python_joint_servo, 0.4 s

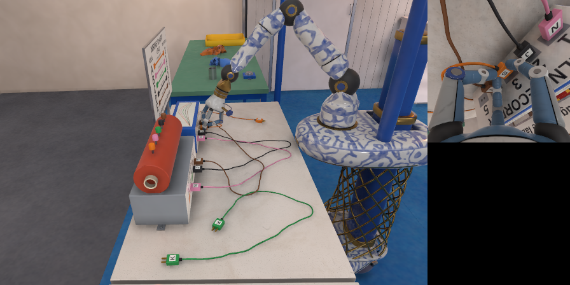R joints 32 37 26 107 -18 14 -9, 611 -66 901, 44 9 -89, 88 17 45, 17, tips 0 -12 133, 24 8 147, -12 3 143. Torso joints 541. Base. Camera 540 1116 1500, 3 -86 -50, -100 -1 -4
arm.servo_j([0.555, 0.654, 0.456, 1.872, -0.312, 0.249, -0.150])
arm.gripper.move(0.017)
arm.move_thumb(0.000, -0.012, 0.133)
arm.move_index(0.024, 0.008, 0.147)
arm.move_middle(-0.012, 0.003, 0.143)
torso.move(0.541)
base.move(0.000, 0.000, 0.000)

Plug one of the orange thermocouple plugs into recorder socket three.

arm.servo_j([0.496, 0.671, 0.410, 1.818, -0.302, 0.278, -0.101])
arm.gripper.move(0.003)
arm.move_thumb(0.000, -0.010, 0.133)
arm.move_index(0.007, 0.004, 0.141)
arm.move_middle(0.005, 0.000, 0.134)
